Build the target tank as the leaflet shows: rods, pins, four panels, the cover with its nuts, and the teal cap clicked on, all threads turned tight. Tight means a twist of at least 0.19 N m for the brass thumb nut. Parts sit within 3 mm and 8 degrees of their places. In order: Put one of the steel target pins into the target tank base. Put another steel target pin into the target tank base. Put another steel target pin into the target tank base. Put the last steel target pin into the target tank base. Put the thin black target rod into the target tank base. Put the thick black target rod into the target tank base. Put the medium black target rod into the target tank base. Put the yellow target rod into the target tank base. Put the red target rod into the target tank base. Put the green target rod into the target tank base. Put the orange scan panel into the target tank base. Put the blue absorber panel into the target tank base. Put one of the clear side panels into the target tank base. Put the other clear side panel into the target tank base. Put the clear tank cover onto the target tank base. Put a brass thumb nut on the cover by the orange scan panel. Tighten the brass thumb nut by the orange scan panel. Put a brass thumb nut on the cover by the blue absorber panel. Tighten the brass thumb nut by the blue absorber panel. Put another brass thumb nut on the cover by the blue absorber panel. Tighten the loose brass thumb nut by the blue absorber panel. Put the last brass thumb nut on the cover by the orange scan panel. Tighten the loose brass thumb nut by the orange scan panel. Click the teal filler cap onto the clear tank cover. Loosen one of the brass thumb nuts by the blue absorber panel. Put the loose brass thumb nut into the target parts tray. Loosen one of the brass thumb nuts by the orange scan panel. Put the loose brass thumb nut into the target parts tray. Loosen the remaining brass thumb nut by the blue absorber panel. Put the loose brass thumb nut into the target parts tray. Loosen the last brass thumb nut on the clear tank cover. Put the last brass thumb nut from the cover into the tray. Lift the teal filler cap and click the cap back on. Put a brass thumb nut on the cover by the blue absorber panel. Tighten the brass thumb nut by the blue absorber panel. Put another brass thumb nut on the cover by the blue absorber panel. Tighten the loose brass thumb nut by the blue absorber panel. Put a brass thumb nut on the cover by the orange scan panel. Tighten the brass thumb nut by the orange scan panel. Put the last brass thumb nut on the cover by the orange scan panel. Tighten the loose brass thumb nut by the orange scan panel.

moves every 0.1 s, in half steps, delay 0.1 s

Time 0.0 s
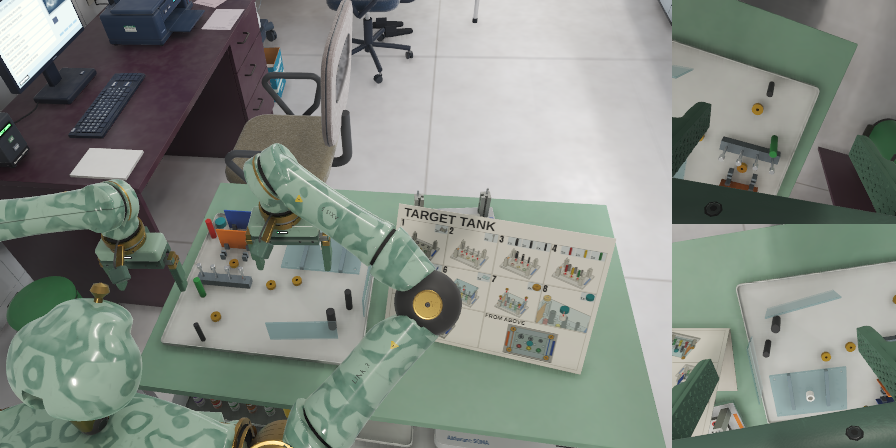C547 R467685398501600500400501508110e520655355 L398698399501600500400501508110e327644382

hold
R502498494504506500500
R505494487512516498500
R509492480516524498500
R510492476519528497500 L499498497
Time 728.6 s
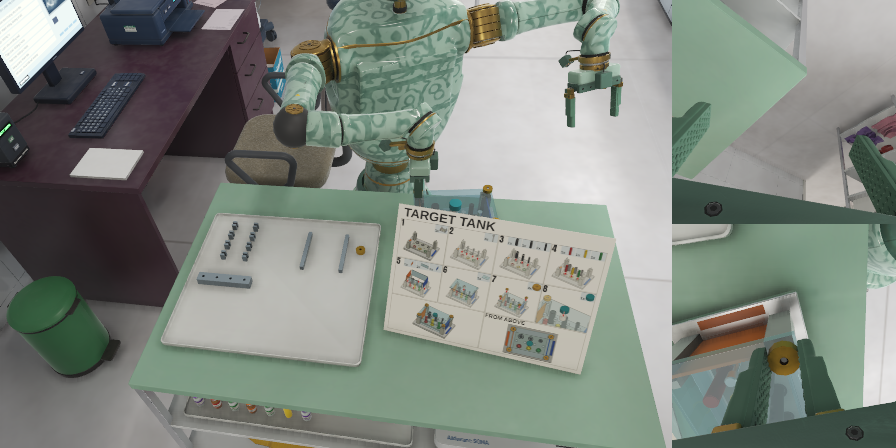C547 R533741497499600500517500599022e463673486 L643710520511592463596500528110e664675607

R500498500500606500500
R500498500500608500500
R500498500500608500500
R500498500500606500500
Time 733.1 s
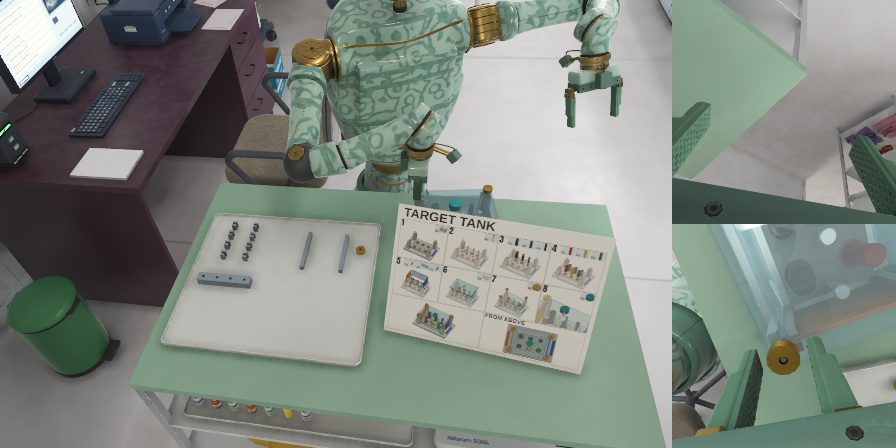C547 R534741497499600500490500401036e464703489 L644710520510592463596500528110e664675607

R500498500500472500500
R499500502500488500500
hold
hold
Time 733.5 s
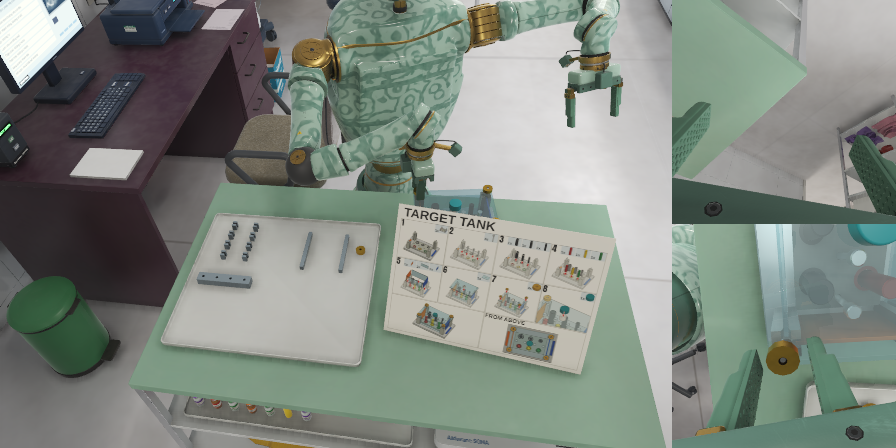C547 R534741497499600500514500401036e465705489 L644710520510592462596500528110e664675607

R500498500500500500464
hold
hold
hold
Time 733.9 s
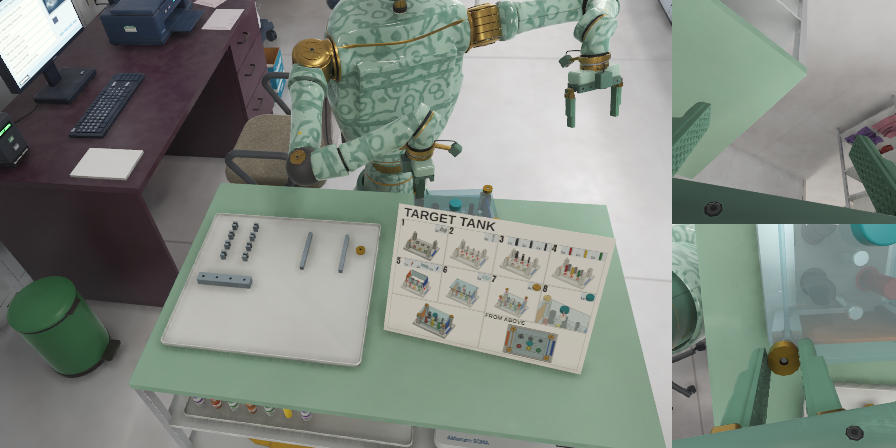C547 R534741497499600500514500401023e465705489 L644710520510592462596500528110e664675607

R498498499498526499500
R498498499499568502500
R498498499499598502500e495468491
R500498500500610500500
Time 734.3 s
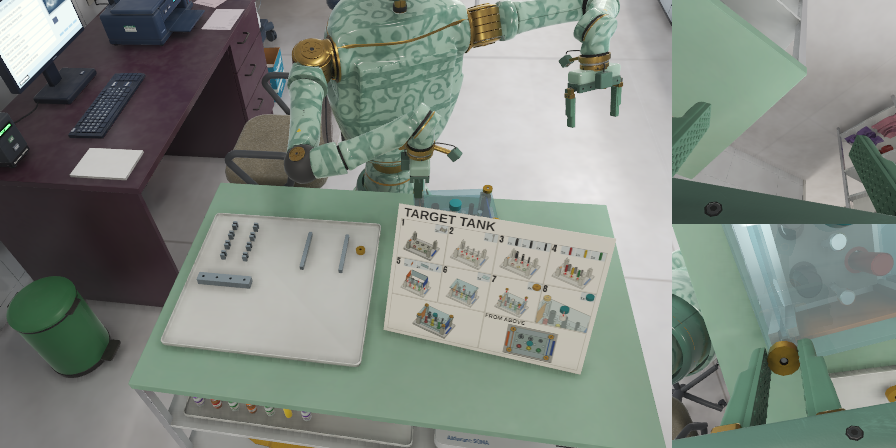C547 R534741497498600500482500402022e464703489 L644710520510592462596500528110e664675607

R500498500498612499500
R500498500500610500500
R500498500500610500500e496464494
R500498500500610500500
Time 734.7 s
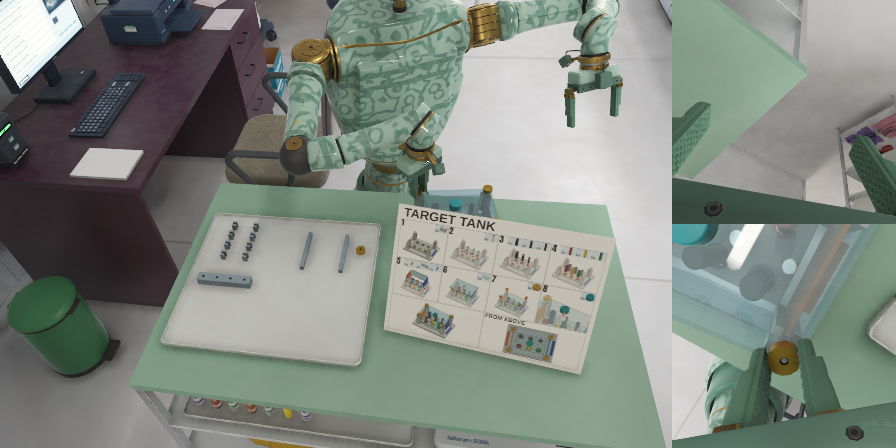C547 R534741497499600500415499447022e463695487 L643710520511592462596500528110e664675607

R500498500500610500500
R500498500500610500500
R500498500502610501500e499468497
R500498500502610501500
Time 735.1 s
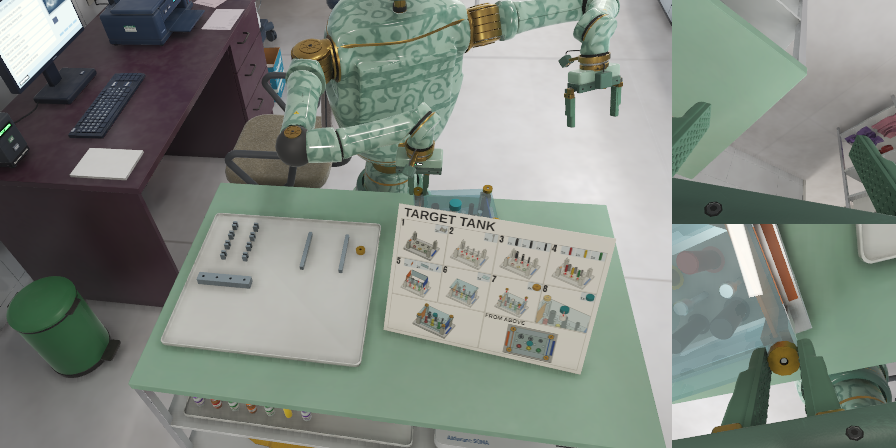C547 R533741497499600500403499526022e462687486 L643710520511592462596500528110e664675607

R500498500500608500500
R500498500500608500500
R500498500500610500500
R500498500502610501500
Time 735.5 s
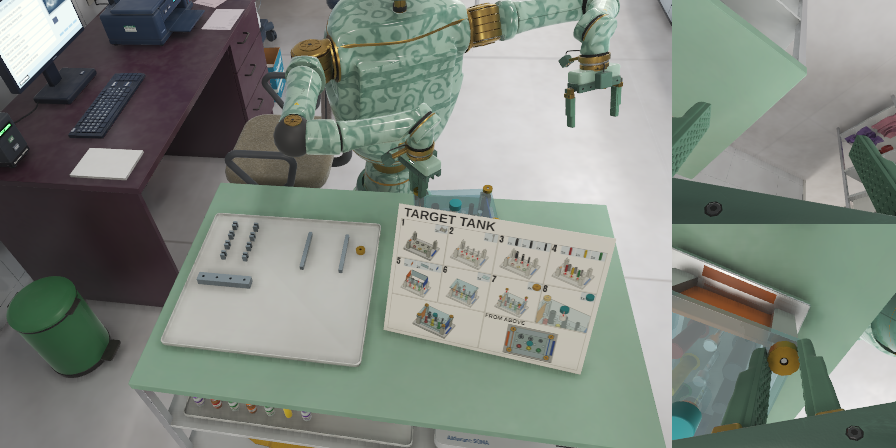C547 R533741497499600500453500588022e462680486 L643710520511592463596500528110e664675607

R500498500502610501500e508472501
R500498500500610500500
R500498500500604500500
R500498500500596500500
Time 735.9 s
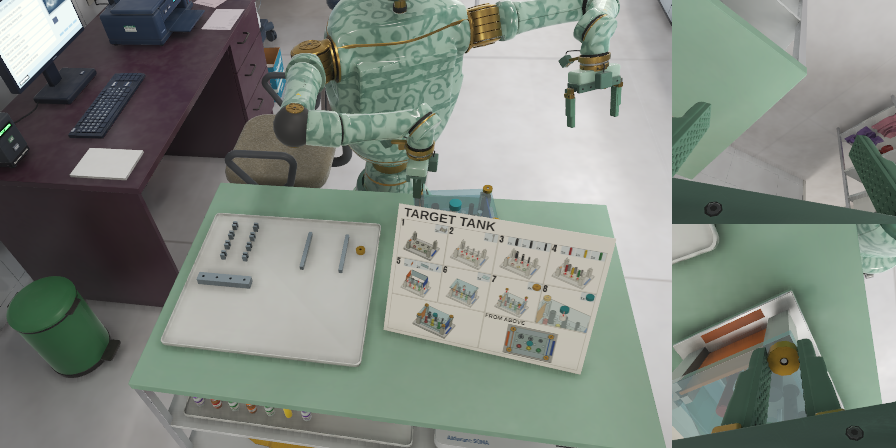C547 R533741497499600500532501595022e463673486 L643710520510592463596500528110e664675607

R500498500500584500500
R500498500500568500500
R500498500500546500500
R500498500500522500500
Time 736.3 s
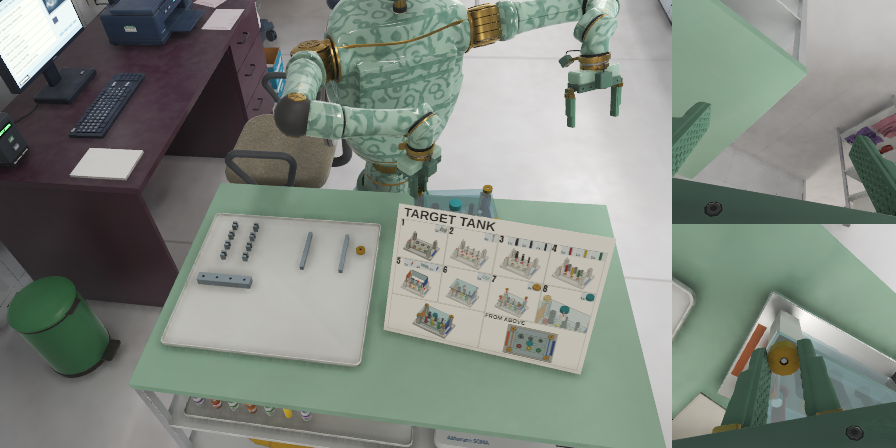C547 R533741497499600500578501563022e465667487 L644710520510592463596500528110e664675607

hold
hold
R500498500500502500513
hold
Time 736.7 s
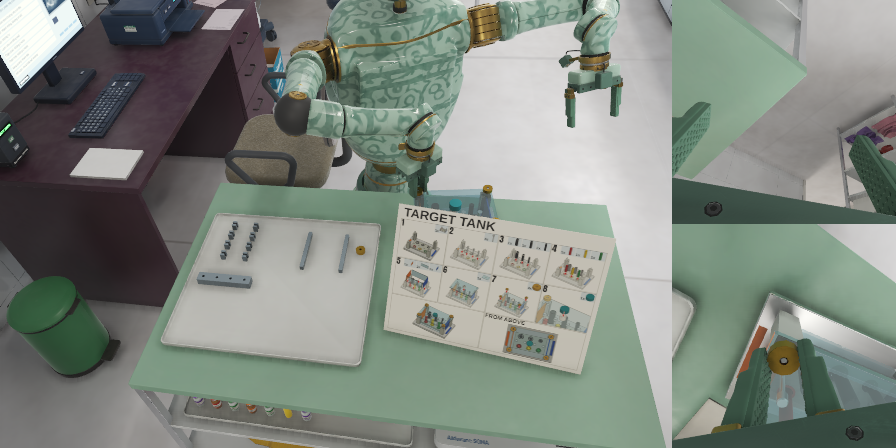C547 R533741497499600500581501559022e465666487 L644710520510592463596500528110e664675607

hold
hold
R499498502
R499484502
R497470501500500500504
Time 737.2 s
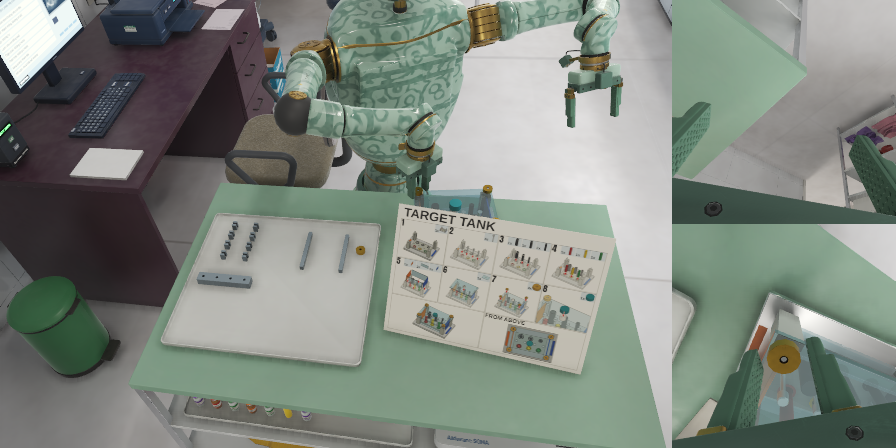C547 R533741497499600500581501558035e465666487 L644710520510592463596500528110e664675607

R490462493
R478464486
R459478474
R442494462
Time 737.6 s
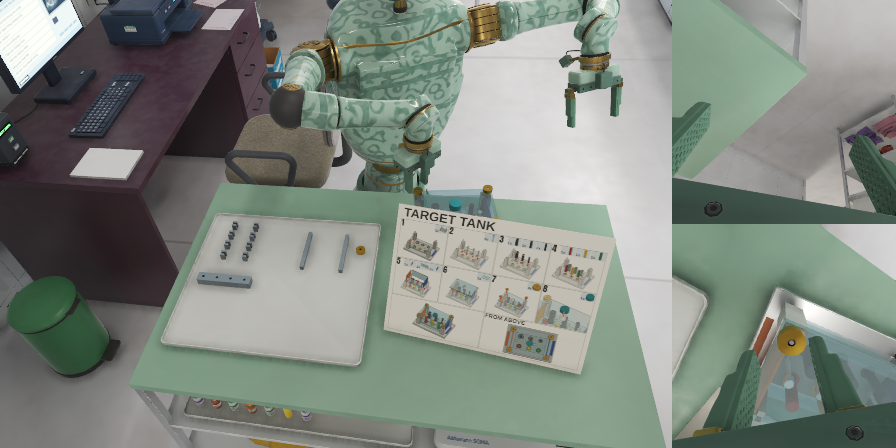C547 R531734495499600500581501558039e461661488 L644710520510592462596500528110e664675607

R428500450
R418500443
R414498442
R414500442498500499500
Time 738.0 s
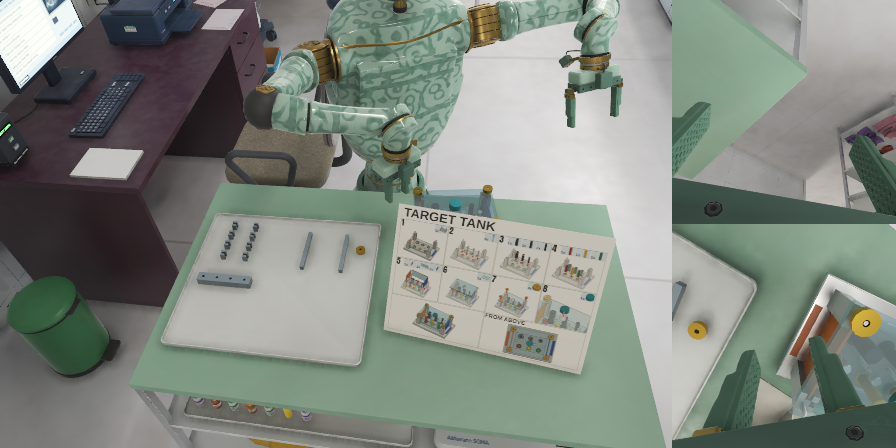C547 R516733485499600500581501558039e446664491 L644710520510592462596501528110e664675607

R420504444
R426512449
R445532461
R463550475
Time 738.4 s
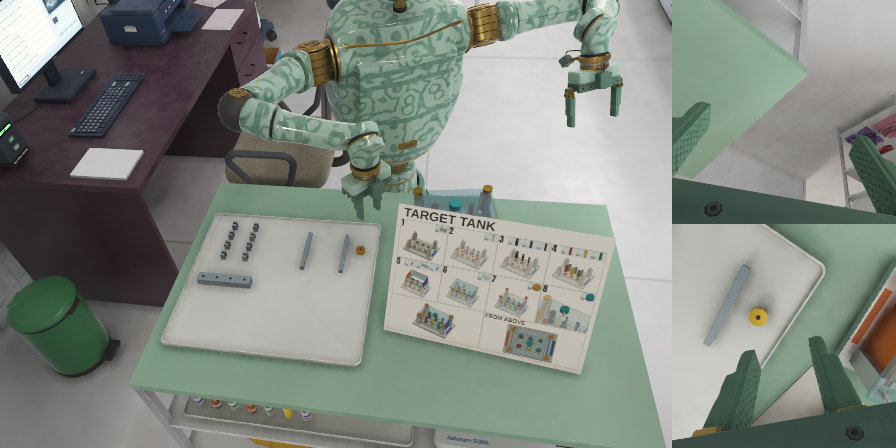C547 R499734473500600500581500558039e431668497 L643709520510592462596500528110e664675607

R481558488
R495558496
R500558500
R500554500
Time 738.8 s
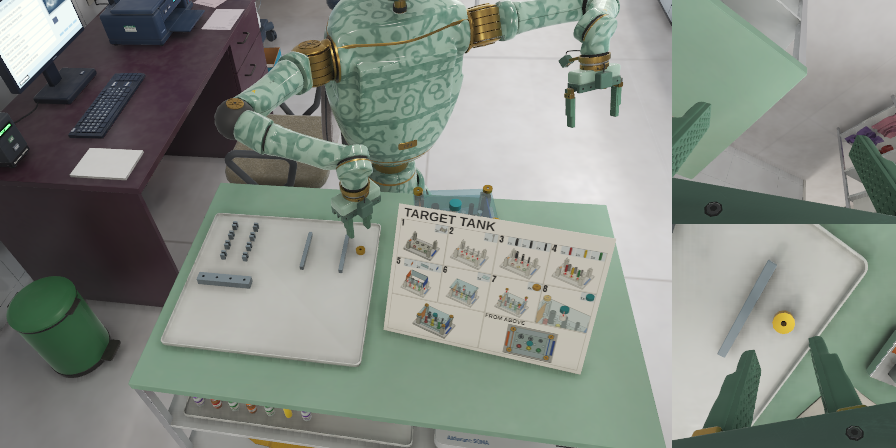C547 R494746470499600500581500558039e429675497 L643710520510592463596500528110e664675607

R500544500
R500534500
R502518501
hold
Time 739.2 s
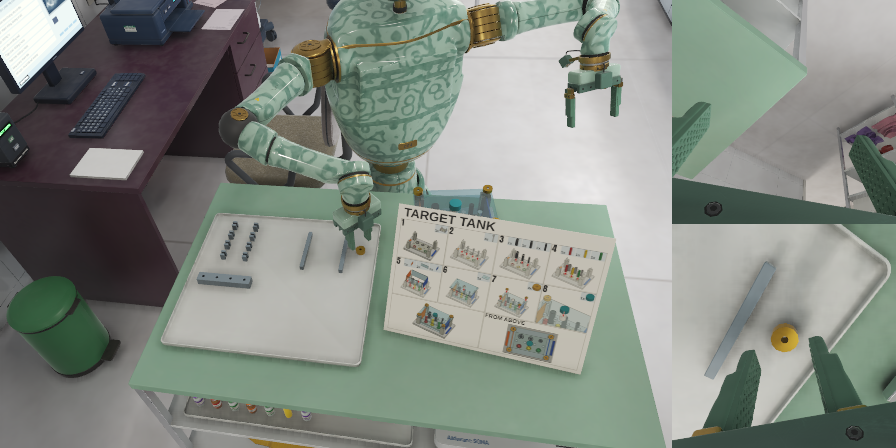C547 R494756470499600500581500558039e430680496 L643710520510592463596500528110e664675607

R499500502501500498500
hold
hold
hold
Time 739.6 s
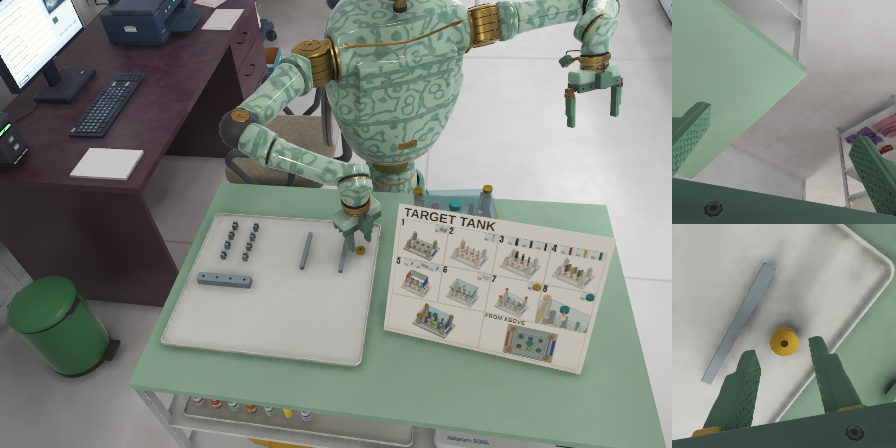C547 R494757470500600500581500558039e430681496 L643710520510592463596500528110e664675607

hold
hold
R501498503
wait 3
R500518500
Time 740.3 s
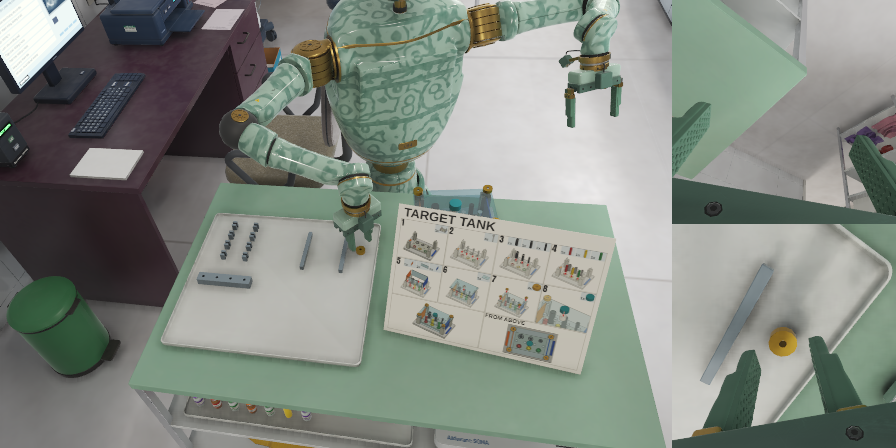C547 R494757470500600500581500558039e430681496 L644710520510592463596500528110e664675607

R500534500
R500534500
R499524502
hold
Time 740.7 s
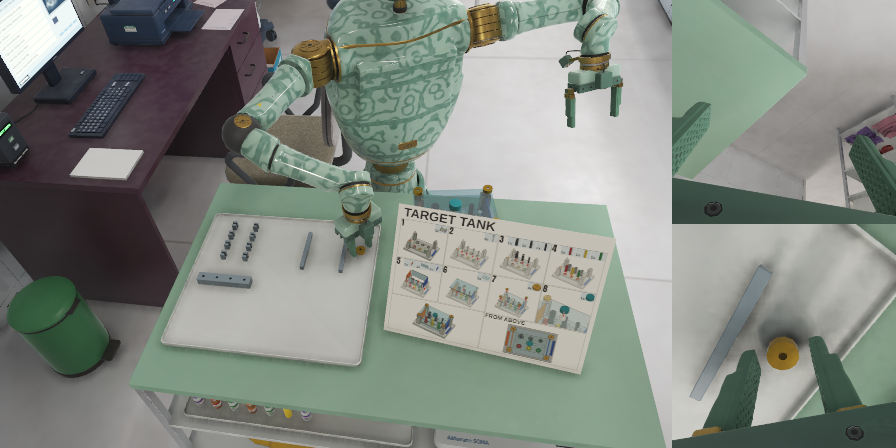C547 R494763470500600501581500558039e431683496 L644710520510592463596500528110e664675607

R498502499
hold
R500500500498500499460
hold
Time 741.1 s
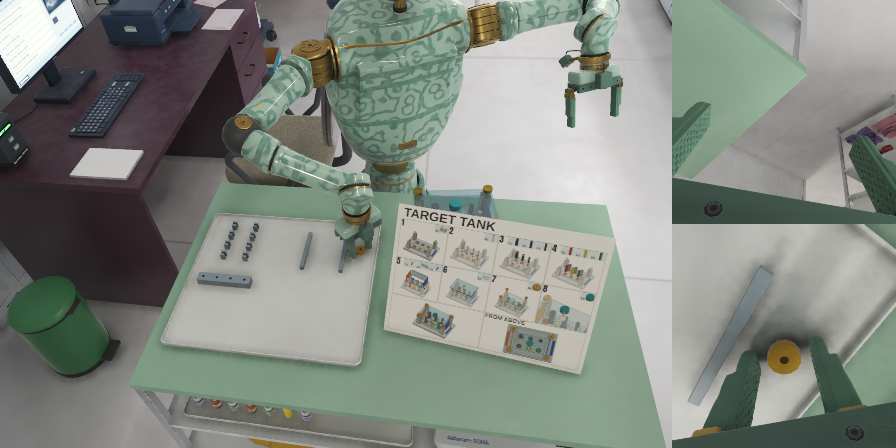C547 R494764470500600500581500558039e431684496 L644710520510592463596500528110e664675607

hold
hold
R499490502
R499474502
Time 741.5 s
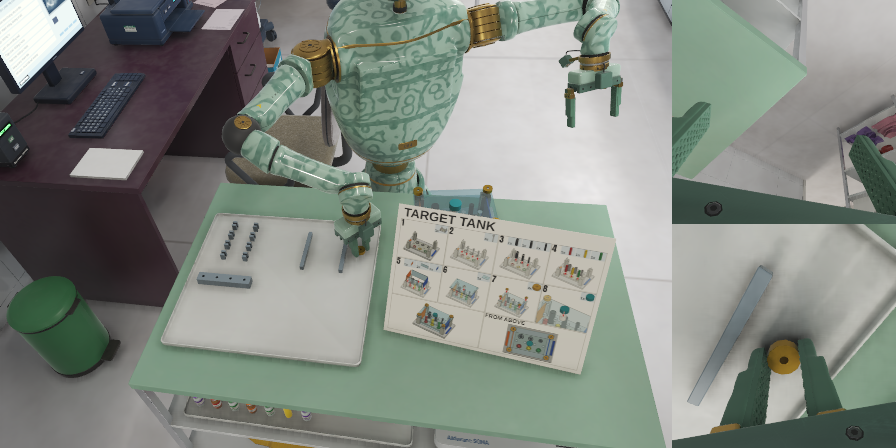C547 R494764470500600500581500558023e431684496 L644710520510592463596500528110e664675607

R499450502500506500500
R499426502502514501500
R499408502502522501500
R499398502501528503500
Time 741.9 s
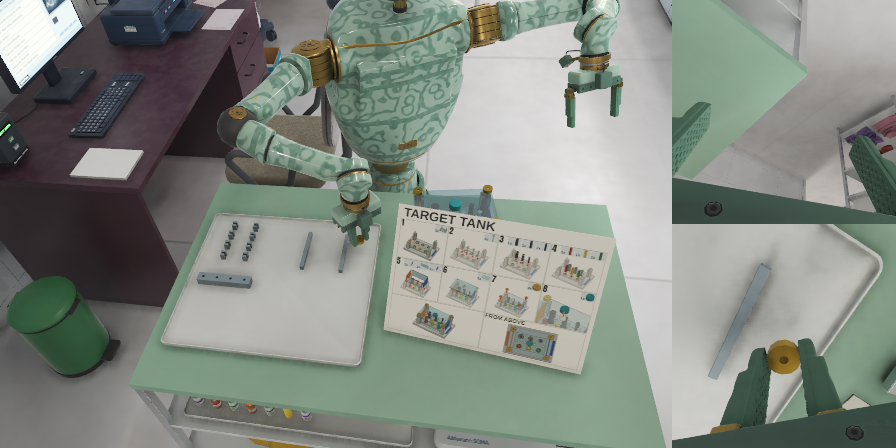C547 R494752470500600500585500552023e429679497 L643710520510592463596500528110e664675607

R511400500501534503500
R532408501502534501500
R559432499502534501500
R582462496501534503500
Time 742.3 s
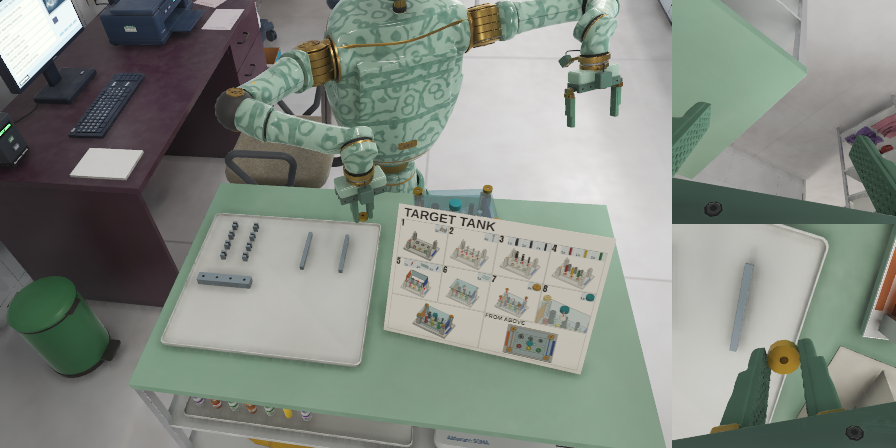C547 R499731470500600500595500530023e431668497 L643709520511592463596500528110e664675607

R597486496499534502500
R608496496500536500500
R602498496501528498500
R586498497499514497500
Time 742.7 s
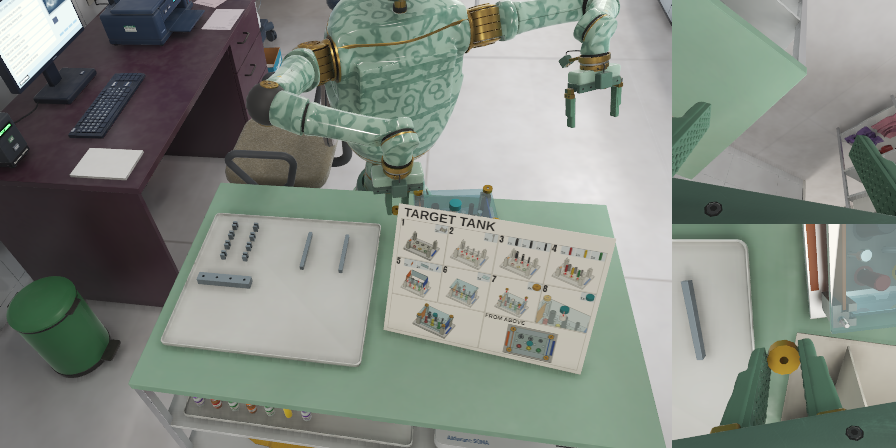C547 R520728468497600500600503504023e450661491 L644710520511592463596500528110e664675607

R564504499
R538512499
R520512500
hold
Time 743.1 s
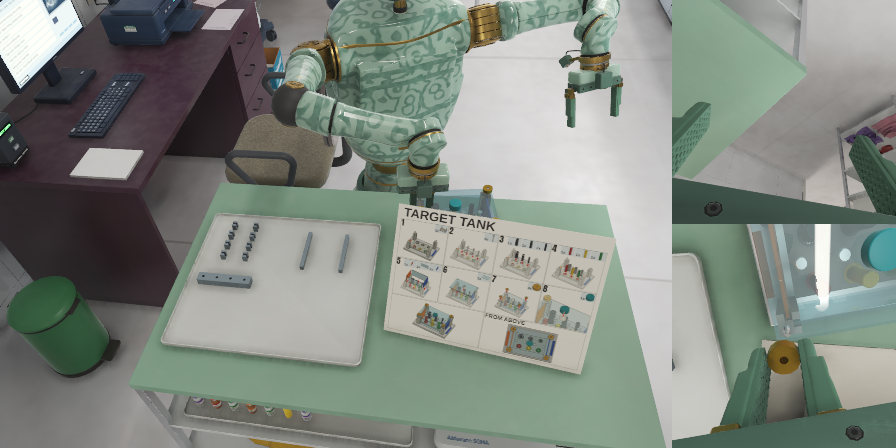C547 R532730468498600500600502501023e464661488 L644710520511592463596500528110e664675607

hold
hold
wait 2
R498500499
hold
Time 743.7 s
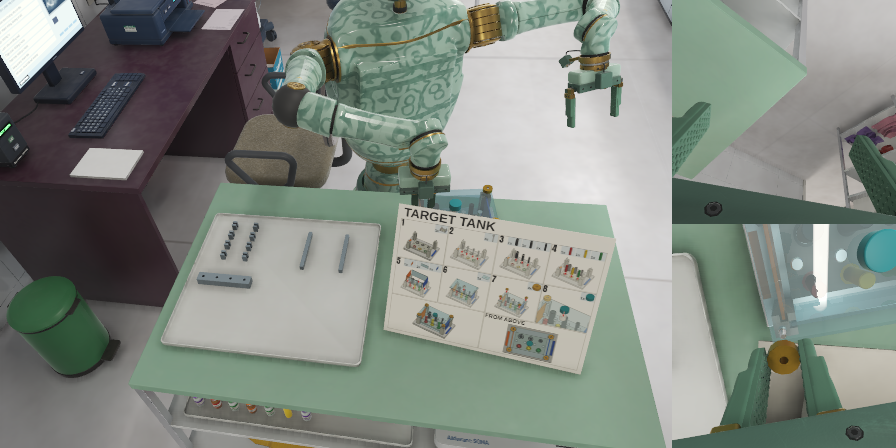C547 R532730468498600500600502501023e465661488 L644710520510592463596500528110e664675607

hold
hold
R500512500
R498528499
R498536499498500499500
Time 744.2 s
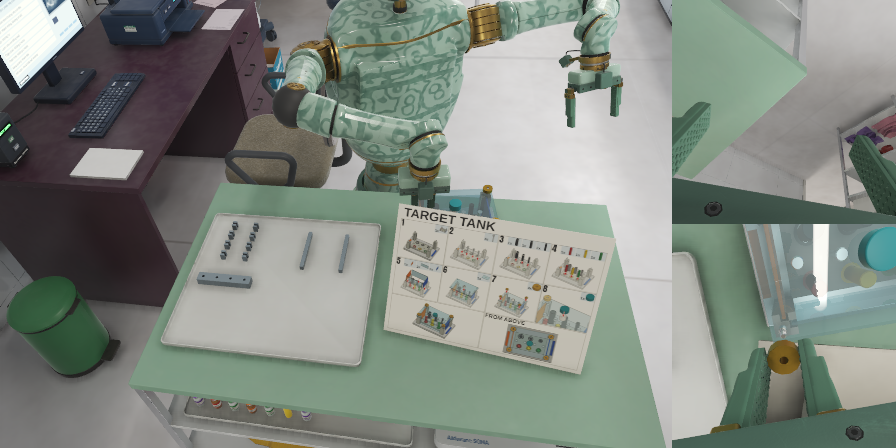C547 R532731468498600500600502501023e464662488 L644710520510592462596500528110e664675607

R498532499
R497524501
R499516502
hold
